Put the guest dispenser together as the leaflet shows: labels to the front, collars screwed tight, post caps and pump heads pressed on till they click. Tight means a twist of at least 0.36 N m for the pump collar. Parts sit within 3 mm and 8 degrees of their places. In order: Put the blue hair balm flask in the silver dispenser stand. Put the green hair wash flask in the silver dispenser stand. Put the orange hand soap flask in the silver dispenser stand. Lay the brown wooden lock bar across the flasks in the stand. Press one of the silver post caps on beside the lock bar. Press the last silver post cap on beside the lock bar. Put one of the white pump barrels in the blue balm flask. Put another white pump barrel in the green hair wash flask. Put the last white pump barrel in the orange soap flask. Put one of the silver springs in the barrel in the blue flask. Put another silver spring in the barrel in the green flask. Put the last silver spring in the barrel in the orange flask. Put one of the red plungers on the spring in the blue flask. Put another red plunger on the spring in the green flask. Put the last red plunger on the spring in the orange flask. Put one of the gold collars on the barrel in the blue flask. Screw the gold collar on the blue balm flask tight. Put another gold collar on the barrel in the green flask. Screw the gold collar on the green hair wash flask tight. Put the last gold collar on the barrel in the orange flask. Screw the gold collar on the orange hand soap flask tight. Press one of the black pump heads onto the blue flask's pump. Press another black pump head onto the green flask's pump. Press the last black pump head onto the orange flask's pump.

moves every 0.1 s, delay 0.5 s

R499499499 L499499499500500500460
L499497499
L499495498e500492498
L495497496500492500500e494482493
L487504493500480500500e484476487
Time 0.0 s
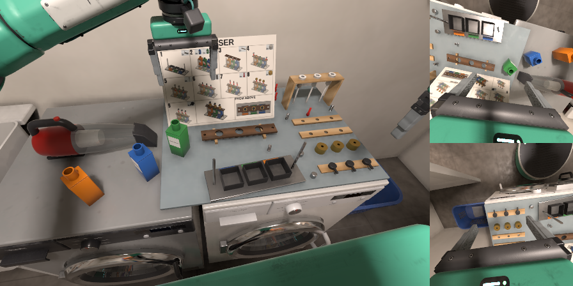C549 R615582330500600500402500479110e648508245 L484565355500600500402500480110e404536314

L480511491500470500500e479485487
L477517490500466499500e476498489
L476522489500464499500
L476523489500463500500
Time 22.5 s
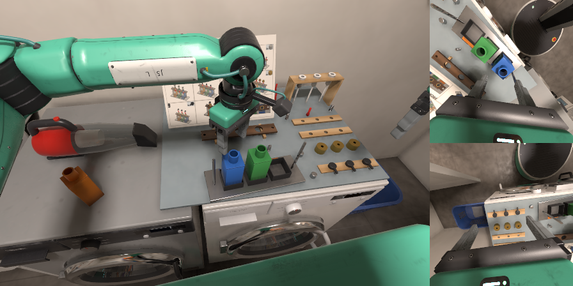C549 R615582330500600500402500479110e648508245 L509593330502600500437501422063e417542319

L456500494500461499500
L455500495500461499500
L455500495500461499500
L455500495501461499500
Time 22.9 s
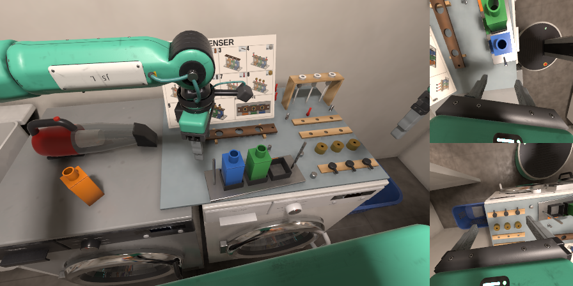C549 R615582330500600500402500479110e648508245 L490594328504600501490501400063e398540313

L455501494501461499500
L455501494501460499500e468498468
L455500495501460499500e469497466
L455500495501461500500
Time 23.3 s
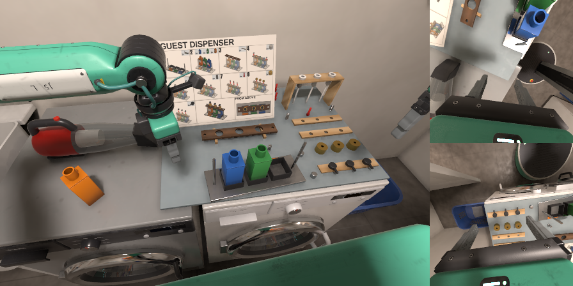C549 R615582330500600500402500479110e648508245 L472594327505600503547501412063e381539303

L455500495501461500500
L455501494501461500500
L454500494501460500500
L454500494501460501500e480501466
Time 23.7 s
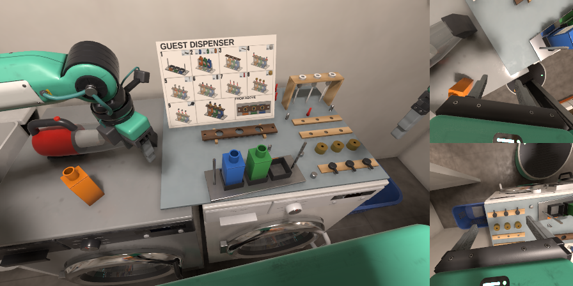C549 R615582330500600500402500479110e648509245 L453595325503600507588500452063e366539289

L455500494502461501500
L456501494502462501500
L462502495501463501500
L470505496500468501500
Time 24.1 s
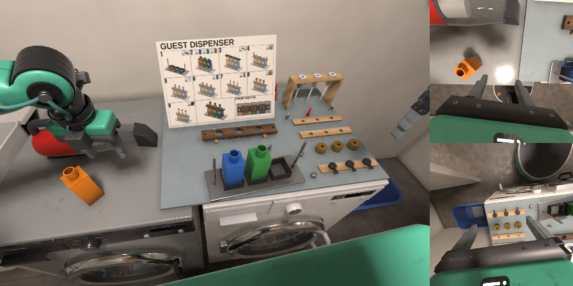C549 R615582331500600500402500479110e648508245 L434595323499600510600500507063e354540274

L479514497500481501500
L486521498500493501500
L493517498
L498508498e500501500
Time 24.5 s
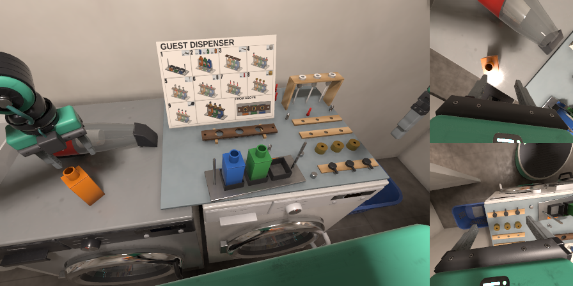C549 R615582331500600500402500479110e648509245 L415596321493599510580499560063e346542260

Le500497500
hold
hold
hold
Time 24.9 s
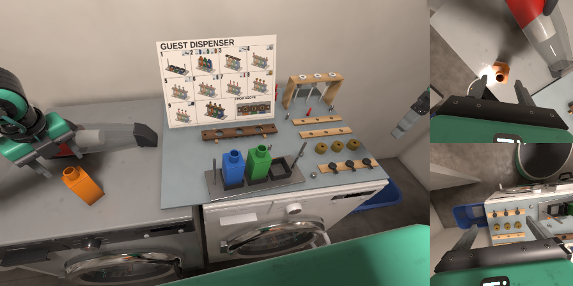C549 R615582331500600500402500479110e648509245 L407602320490599508563500578063e344545254

hold
L500499499500500500507
hold
hold
hold
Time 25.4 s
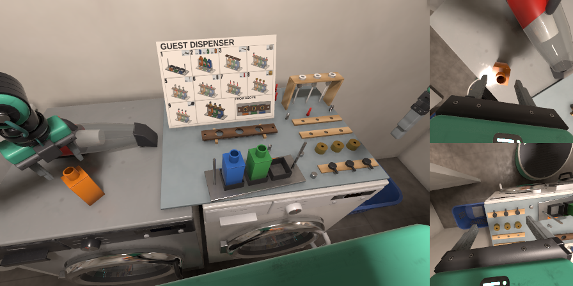C549 R615582331500600500402500479110e648509245 L407603320490599508563500578063e343545253

L500503498
L502509497500501499500
L503518496
L502527497500501499500
L500531498
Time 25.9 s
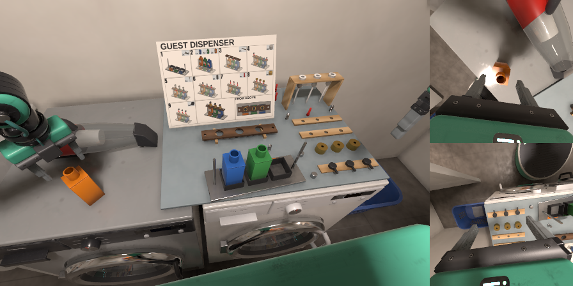C549 R615582331500600500402500479110e648509245 L407603320490599508563501578070e343545254

L499529499
L500521499
L500512499
L500504499
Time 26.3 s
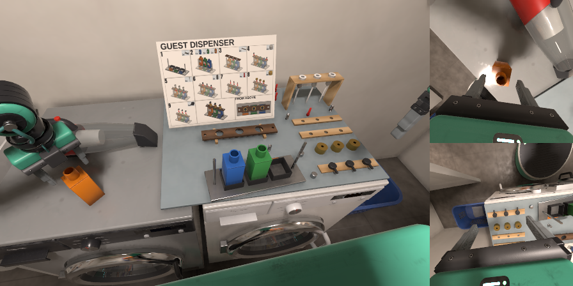C549 R615582331500600500402500479110e648509245 L408609319491599508564500577070e343547254

hold
hold
hold
L500499499500500500468
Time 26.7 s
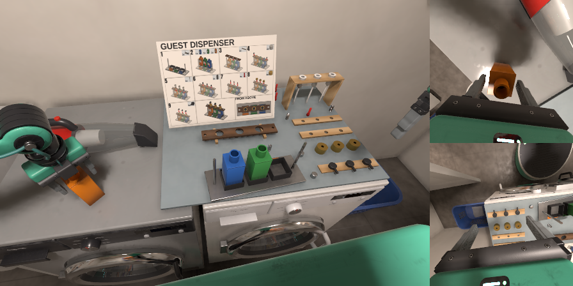C549 R615582331500600500402500479110e649509245 L408620319491599508564500577070e343552255

hold
hold
hold
L500498499
L500495499
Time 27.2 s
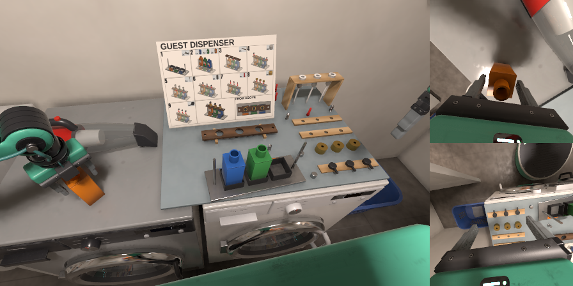C549 R615582331500600500402500479110e648509245 L408620319491599508564500577069e343552255

L508487500501504500500e503492506
L523478502501510500500e507487517
L536471504500516500500e513485529
L543470505500520500500e518483535
L546471505500521500500
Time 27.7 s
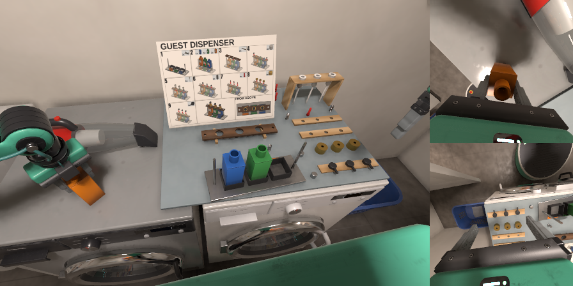C549 R615582331500600500402500479110e648509245 L408620319491599508564500577050e343552255

L546471505500521500500
L546471505500521500500
L546472505500521500500
L546472505500521500500
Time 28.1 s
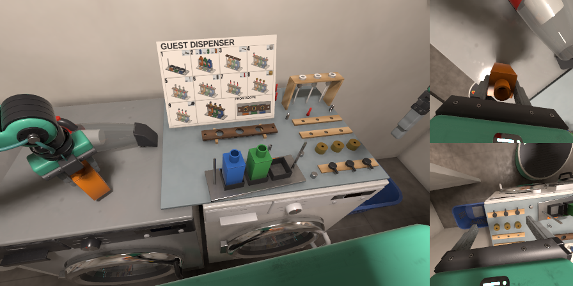C549 R615582331500600500402500479110e649508245 L417612321492599509574499568050e346548261

L546471506500521499500e532481532
L546472505500521499500
L547474505501522500500
L548476505501522500500
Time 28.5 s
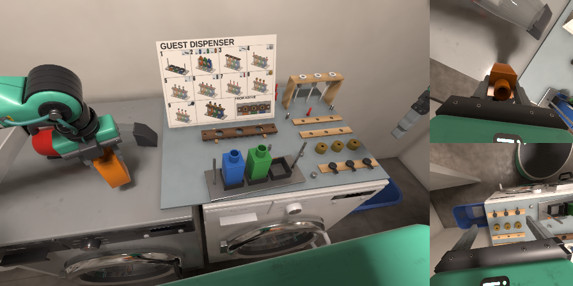C549 R615582331500600500402500479110e648508245 L437600323495599511591500542050e355540277

L550478505500522500500
L551481505500523499500
L551484506500524499500e543492524
L551487506500524499500
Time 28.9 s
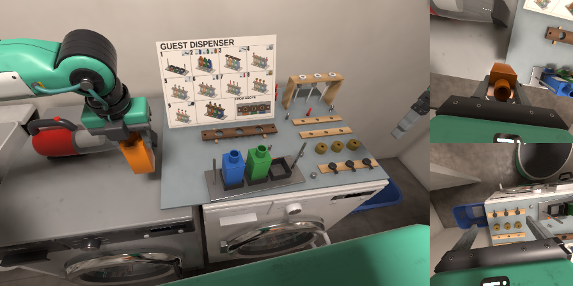C549 R615582330500600500402500479110e648508245 L456589326498599512599500512050e368533290

L552489505501524500500
L553493505501524500500
L554496505501524499500
L554497505500524499500
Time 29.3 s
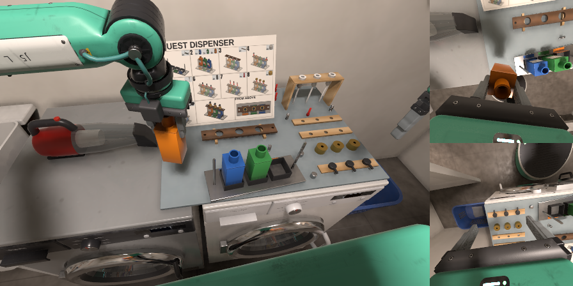C549 R615582330500600500402500479110e648508245 L478579328502599512598501479050e385528303

L553498505500525500500
L553499505501525500500
L553500505501524499500
L553499506501524499500
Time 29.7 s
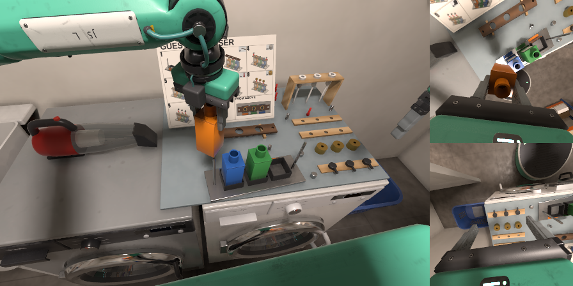C549 R615582330500600500402500479110e648508245 L500575331505599510584501446050e405526312

L553499506501525499500
L545509505501521499500
L530527503500514500500
L514542502500507500500
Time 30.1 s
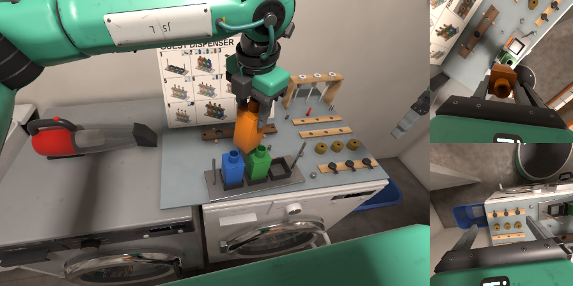C549 R615582330500600500402500479110e648508245 L523575333508599507559500419050e426528317

L503550501
L498547499
L498538499
L499525498
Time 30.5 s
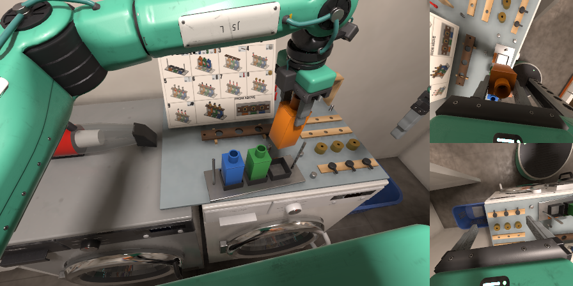C549 R615582330500600500402500479110e647508245 L545576336511599503528500404050e447532319

L499513498
hold
hold
L499499499
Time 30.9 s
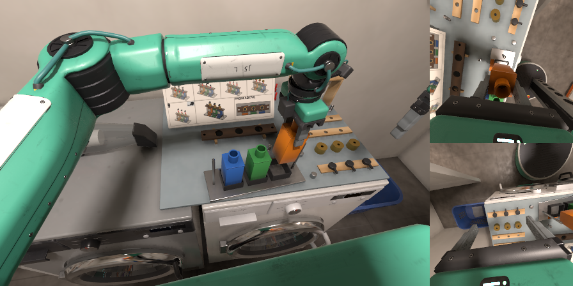C549 R615582330500600500402500479110e648508245 L549595337511599503522500403050e450542320

hold
hold
hold
hold
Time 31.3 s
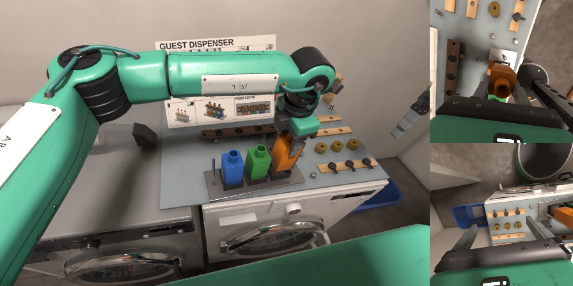C549 R615582330500600500402500479110e647508245 L549603337511599503523500403050e450546321

hold
L499500498
L500503498500501500500
L500504499
L499505499
L499505499
L499506499
L499508499
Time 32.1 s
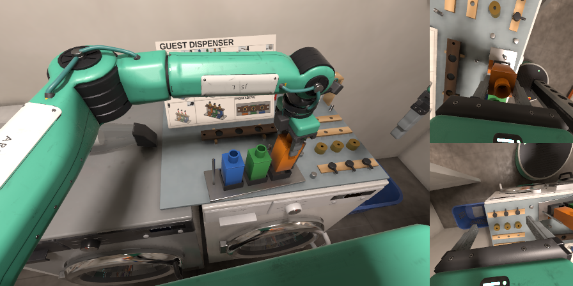C549 R615582330500600500402500479110e648508245 L549603337511599503522500403050e450546321

L499511498
L499511498
L499511499
L499509499
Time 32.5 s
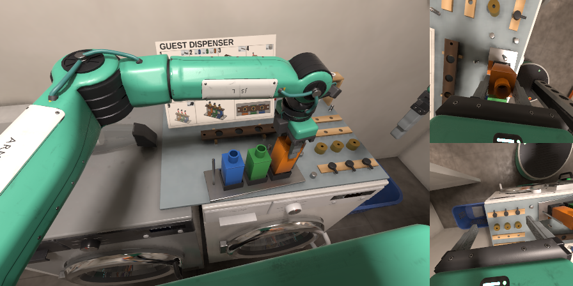C549 R615582330500600500402500479110e648508245 L549606337511599502522500402050e450547321

L499507499501500499500
L499503499
hold
L500501499
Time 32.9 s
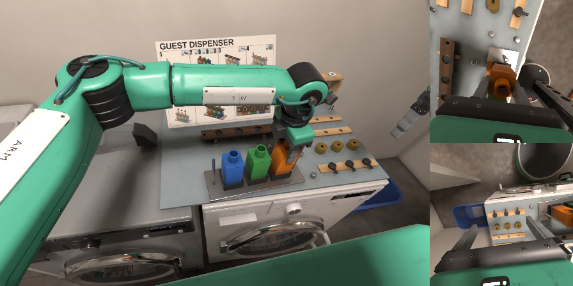C549 R615582330500600500402500479110e648508245 L549611337511599502522500402050e451550321

hold
L500501499500500500515
L500501499500500500512
hold
